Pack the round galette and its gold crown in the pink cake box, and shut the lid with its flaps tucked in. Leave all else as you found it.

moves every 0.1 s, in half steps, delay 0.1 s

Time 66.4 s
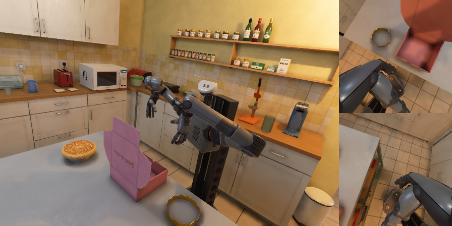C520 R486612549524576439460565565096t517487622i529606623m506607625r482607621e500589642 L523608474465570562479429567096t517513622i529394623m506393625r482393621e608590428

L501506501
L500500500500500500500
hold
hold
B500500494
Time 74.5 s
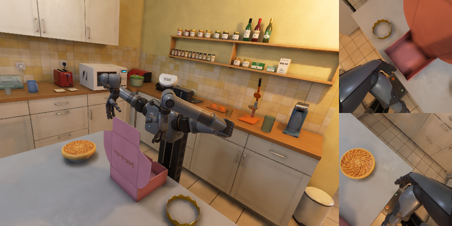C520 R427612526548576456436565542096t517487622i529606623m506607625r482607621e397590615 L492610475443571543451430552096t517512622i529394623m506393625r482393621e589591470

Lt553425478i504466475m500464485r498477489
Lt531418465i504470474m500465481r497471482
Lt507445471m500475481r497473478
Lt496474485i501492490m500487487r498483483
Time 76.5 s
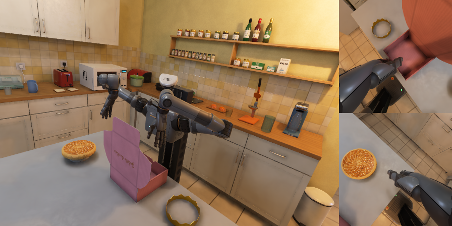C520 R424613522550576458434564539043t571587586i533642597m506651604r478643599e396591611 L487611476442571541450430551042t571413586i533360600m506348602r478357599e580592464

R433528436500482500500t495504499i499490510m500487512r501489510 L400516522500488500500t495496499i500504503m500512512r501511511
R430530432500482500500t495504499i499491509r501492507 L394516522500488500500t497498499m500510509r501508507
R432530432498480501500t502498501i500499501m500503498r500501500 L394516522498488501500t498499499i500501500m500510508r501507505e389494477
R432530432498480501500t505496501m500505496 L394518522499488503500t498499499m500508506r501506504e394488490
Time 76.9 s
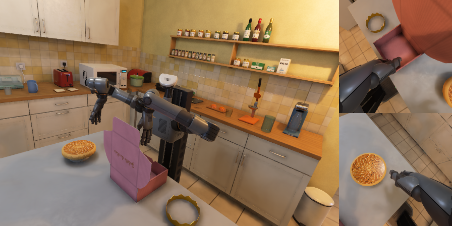C520 R410619508556576466430565530029t566591585i532633607m506639615r479633608e392595599 L465615481440571537446430546030t567410585i532366606m506360614r479367609e556592456

R431528430498482501500 L393518520499488503500t505503501i500497496m500494495r499495496e396492498
R431528430500482500500r500500499 L393518514501486502500
R431528430500480500500 L392520510501484502500t504503501
R433528431499480503500 L392522504498484501500
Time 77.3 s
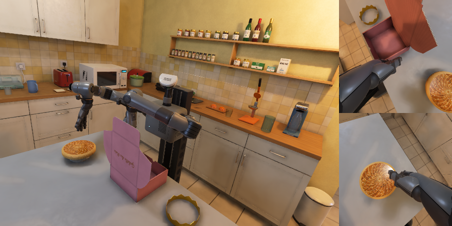C520 R395625494561576475427565519036t571587586i532635604m506644610r479636606e391599584 L441619484436571531442430541034t571412586i532366607m506357611r479364606e533591457

R440526438499482503500 L394522499498484501500
R449522447498486501500 L394522492499482503500
R462514462498490501500 L396524483501480504500
R477508476 L400524476501480502500
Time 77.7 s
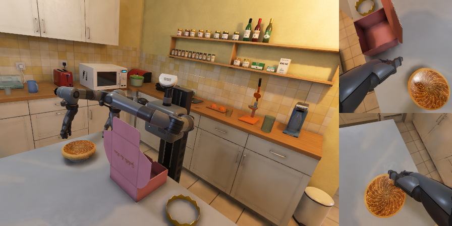C520 R383631482563576483425565510036t571587586i532635604m506645610r479636605e394601570 L418624484434571522437430534035t571413586i532366606m506356610r479364606e513591464

L408524471499480503500
R499498498 L426520472499482503500
L448516477499488503500
L469508483499492503500
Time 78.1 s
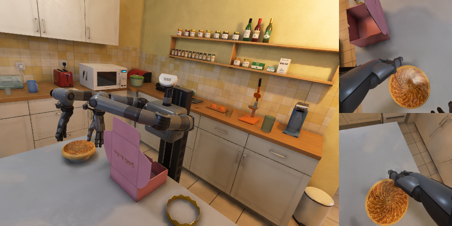C520 R381632480563576483424565508036t571587586i532635604m506645610r479636605e394601569 L400629478431571514433430525035t571413586i532366606m506356610r479364606e500593473

L488502489
hold
hold
R500500500500498500500
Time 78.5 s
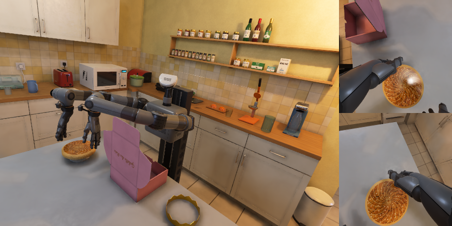C520 R381631479563576483424565508036t571587586i532635604m506645610r479636605e394601569 L397630477430571512433430524035t571413586i532366606m506356610r479364606e498594474

hold
hold
R503506501 L503508501
R505514503 L503518503
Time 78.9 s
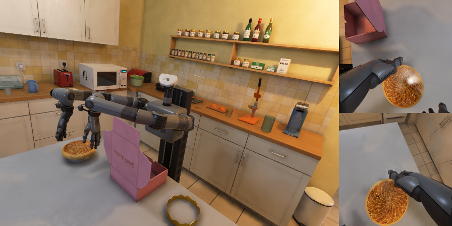C520 R381632479563576484424565508036t571587586i532635604m506645610r479636605e394601569 L397630477430571512433430524035t571413586i532366606m506356610r479364606e499594474

R506526504 L501532504
R507536502 L501542502
R509540501 L497544503
R512536498 L492536501
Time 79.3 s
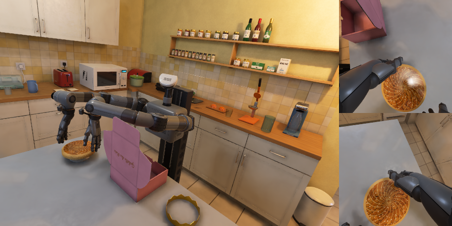C520 R382638480563576484424565508036t571587586i532635604m506645610r479636605e393604571 L398638477430571511433430524035t571413586i532366606m506356610r479364606e499597472

R516524497 L487524504
R518512498 L483514506
R518504498 L482504504
R518500496 L482500504
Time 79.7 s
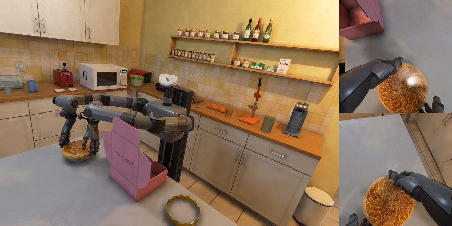C520 R385642479563576484424565508037t571587586i532635604m506645610r479636605e392606572 L394642478430571512433430524035t571413586i532366606m506356610r479364606e496599475

R516500497i500499501 L487498504
R514500498 L489500504i500499498
R511498496i500496504m500497503 Li500500498
Rm500496504r500498502 Li500500499m500503502
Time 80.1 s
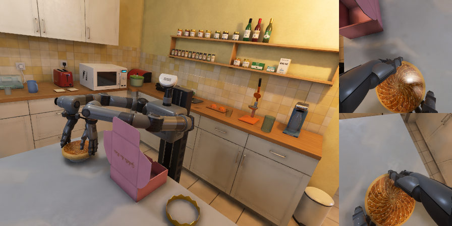C520 R387643479562577483423564508040t571587586i533638601m506648607r479638604e392605572 L392642478431572511432431524038t571413586i533362602m506353608r479363605e494599477

Ri499495505m500495504 Li500500499m500503503
Ri499494505m500494505r500498503 Li500501498m500504503r500502501
Ri499494506m500494505r500498503 Lm500504504
Ri499494505 Li500500498
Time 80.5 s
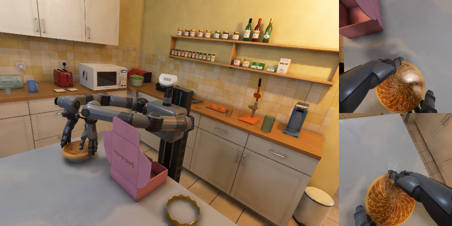C520 R387642479562577483423564508038t571587586i533637603m506646609r479638605e393605572 L392643478431572511432431524039t571413586i533362601m506353608r479362604e494599477

Ri500497502m500497503r500502497 Li500502502m500503503r500501501
R508496499t499501500i500498501r500502497 L496494501t499499500i499504505m500504504r500502502
R508492499t497502499i500498502m500496503r500501499 L496490501t497498500i499506506m500506505r500504504
R506484498t495504499i500496504m500495505r500499500 L497484503t495497499i499506506m500507506r501505505
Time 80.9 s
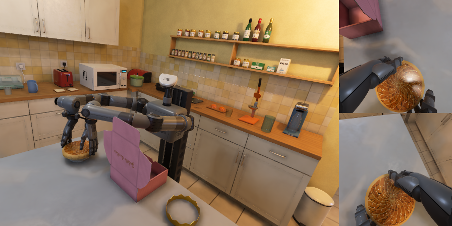C520 R387642479562577484424564508038t571587586i533637602m506646609r479638605e393605572 L392642478431572511432431524039t571413586i533362601m506352607r479362604e494599477

R508476498t495504498m500495505 L499474504t497498499
R515466501t495503499 L504464507t497498499
R525460505t497502499m500495504r500500499 L510460511t496498499
R540456512t498501499 L525458517501498504500t496498499r500503502
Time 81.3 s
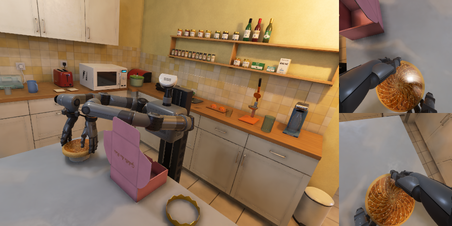C520 R387638479562577484424564509033t565591584i533636603m506645610r479637606e393604572 L393638479431572511432431524034t567410585i533364603m506354609r479364606e494597477

R554458518499496498500t498501499e499480521 L540458525501496504500t497498499
R569458524499492498500 L557458532501496504500
R581460528499492496500 L567460537501496504500
R585464529499494496500 L572464535501496502500
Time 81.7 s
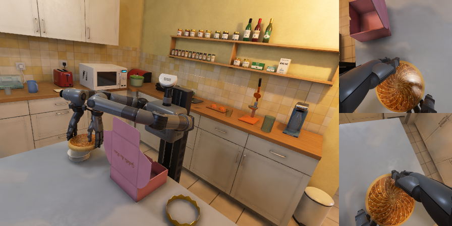C520 R396630483562577485423564507031t562593583i533636603m506645610r479637606e393600576 L401630483431571509431431522032t563407584i533364603m506354609r479364605e501593472

R587466528499494498500 L574466535501494502500
R590468523499492498500 L577468530501494504500
R592470518499492496500 L578470525503494503500r500503503
R594470509501492496500 L581472516503494501500
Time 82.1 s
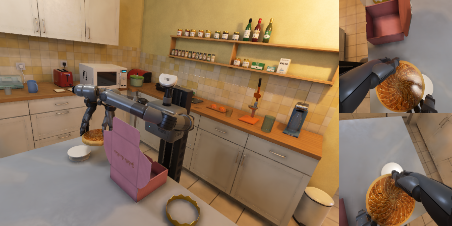C520 R413623490562577487423563504031t562593583i532636604m506645610r479637606e392597580 L418623489430571506431430519031t562407584i533364603m506354609r479364605e513589465

R594474503501492496500 L581474509501496502500
R595480494499492496500 L580478501501494502500
R595484488499492496500 L582484492501494502500
R594486478499492498500 L580488482501494502500
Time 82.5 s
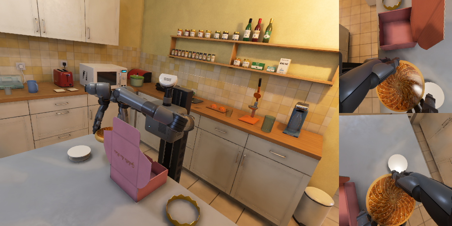C520 R431619491563577490423564500031t562593583i532636604m506645610r479637605e394595575 L436618491430571503430431516031t562407584i533364603m506354609r479364606e526587460

R593490470499492498500 L578492475501494504500
R588496461499492496500 L577496464501494504500
R586502455501492496500e533488434 L572500457501494502500
R582506448499492496500 L568504451501494502500
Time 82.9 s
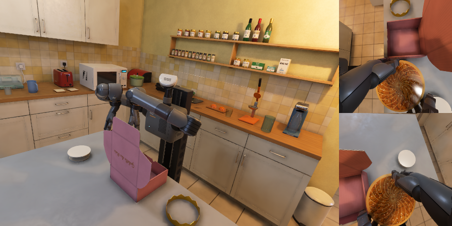C520 R448617485564577493423563496031t562593583i532636604m506645610r479637605e398593564 L454617485430571500430430513031t562407584i533363603m506354609r479364606e543588457

R579506445499494496500 L565506447501494502500
R576510442499494498500 L562510444501496502500
R573510439499494498500 L559512443501496502500
R569514435499494496500 L556512440501494504500e584504525
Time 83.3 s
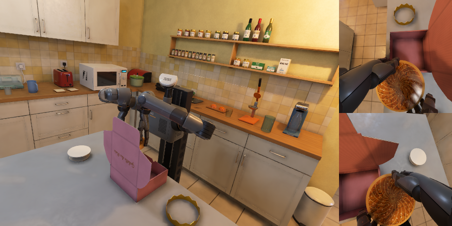C520 R465619472564577497423563493031t562593583i532636604m506645610r479637605e410591546 L470619472430572497429431509031t562407584i533363603m506354609r479364606e566591458

R567514434 L555512438
R567514434497496497500 L553514436499496503500
R565514435497494499500m500496503 L551514437499496503500
R559514441 L544512441499496503500
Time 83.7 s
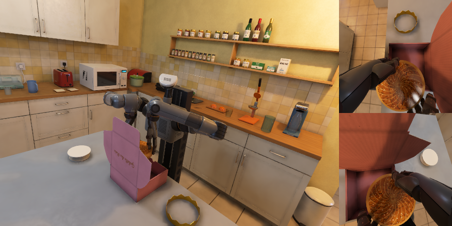C520 R478622458564577499424564490031t562593583i532636604m506645610r479637605e424591534 L483622459430571495428431507031t562407584i533363603m506355609r479364606e582592464

R551512450499496496500 L538510450501496502500
R539508464 L526508464
R527504479 L514504479499498503500
R516500491 L504500492
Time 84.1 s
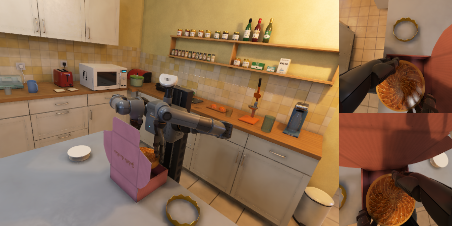C520 R486625448564576501424564488031t562593583i532636604m506645610r479637605e434592528 L491625449431572494428431505031t562407584i533364603m506355609r479364606e588592469

hold
R509498501 L494498502
hold
hold
R509498503499498498500r500499500
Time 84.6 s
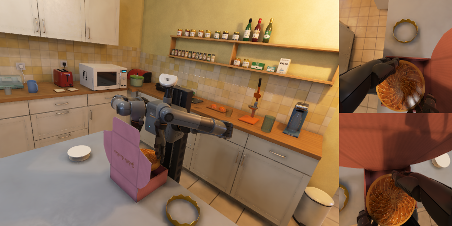C520 R486625447565576500424564488031t562593583i532636604m506645610r479637605e435592528 L491625448431572493428431505031t562407584i533364603m506355609r479364606e589592469

Lr500502502
hold
Rr500500499
hold
R506500498 L491500497
R500504494 L487504494
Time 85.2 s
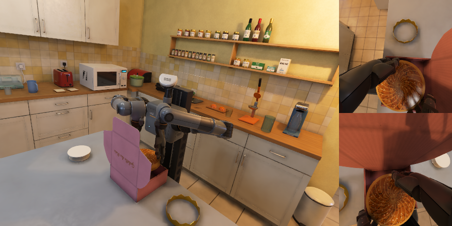C520 R486625447564577500424564488031t562593583i532636604m506645610r479637606e435592528 L491625448431572493428431505031t562407584i533364603m506355609r479364606e588593468

R496512487 L481510487
R492518482 L477516482
R493528485 L480528485
R498536492 L484536490
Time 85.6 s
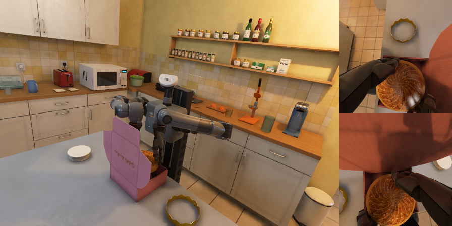C520 R484628444564576500424564488031t562593583i532636604m506645610r479637606e436593527 L489627445431572493428431505031t562407584i533364603m506355609r479364606e586594467

R503544497i499496503m500495504 L491544497i499506505m500506505
R508550499 L494548502
R509552501 L496550501
R509552503 L494550502
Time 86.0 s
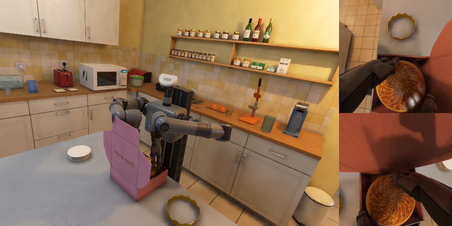C520 R482637443564576500424564488031t562593583i532635604m506644610r479637606e434598526 L488637444431572493428431505031t562407584i533364603m506355610r479364606e586596466

R509548503 L494546502i499505505
R509542503r500500499 L495540504
R509532503 L495532504
R509526503 L494526502m500505504r500502501
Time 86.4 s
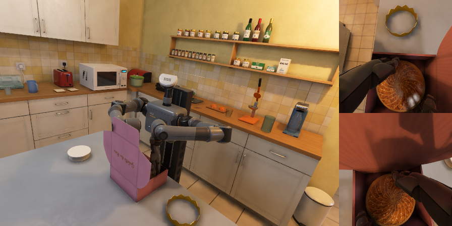C520 R482648443564576500424564488030t562593583i532635604m506644610r479636606e432603526 L488648444431572493428431505031t562407584i532364604m506355610r479364607e587598466

R509518501 L494516502
R509512501 L492508502
L494504502m500505504
hold
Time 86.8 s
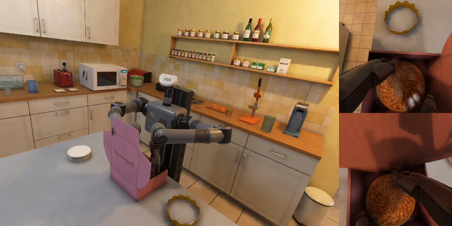C520 R482652443564577500424564488030t562593583i532635604m506644610r479636606e432605526 L488651444431572492428431505030t562407584i532364604m506355610r479365606e587598466

hold
hold
Rr500502497 L494502502
Rt501500500i500498502m500498502 Lt501500500i499503502m500502502r500500501
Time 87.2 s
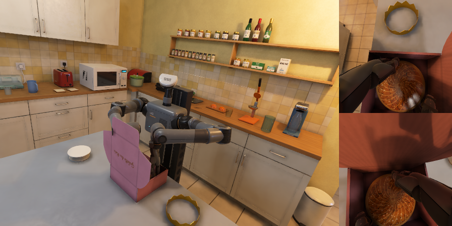C520 R482652443564577500424564488030t562593583i532635604m506644610r479636606e432605526 L488651444432573493427432505030t562407584i532365604m506356610r479365606e587599465

R506500500t504497502i500503498m500503497r499505495 L497502503t504503501i500498498m500497498r500496496
Rt506496502i501506494m500508492r499506494 L499502503t507505502i501494493m500492493r499492492
R503500501t507496502i501506493m500508492 Lt507505502i501493493m500491491r499492491
R498500501t505496502i501505494m500506494r499505494 L504504501i501494494m500492491
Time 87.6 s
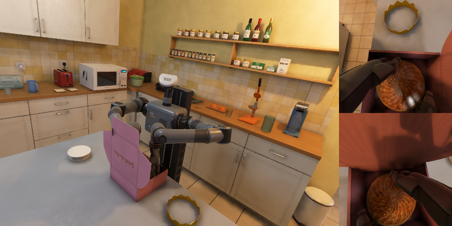C520 R483652443565576501425564487039t567590585i533640600m506650605r478641601e432605526 L487651444431572493428431505038t567410585i533360600m506351606r479360603e587599466

R496498499t503498501i500503497 L504502501i500498498m500495493
R497492499 L504496501m500496495
R499484498i500499501 L503486501501500502500m500496495r500498497
R500468500 L501470502m500498497
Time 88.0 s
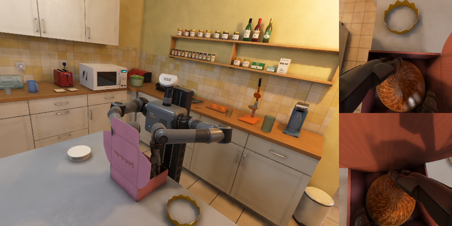C520 R482651443565576501425565487046t571587586i533644595m506654600r478644598e431605526 L488651444430571493429430505045t570412586i533357596m506345600r478357599e588598466

R501452502 L501452502m500501501
R498432501 L500432500m500502502
R501418502 L500416500e494480502
R506412513 L505412496m500499498e495478504
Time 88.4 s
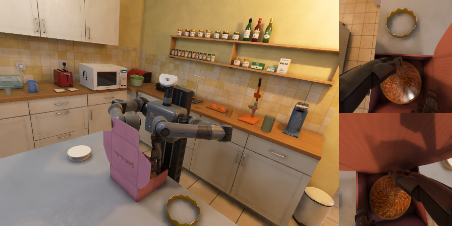C520 R482639443565576500425565487045t571587586i533643596m506654600r478644598e433600527 L488639444430571493429430505043t570412586i533357596m506348603r478358600e588597467

R511416528 L509416495
R514424544 L515426493
R517436551 L518438492
R515454546 L516454493
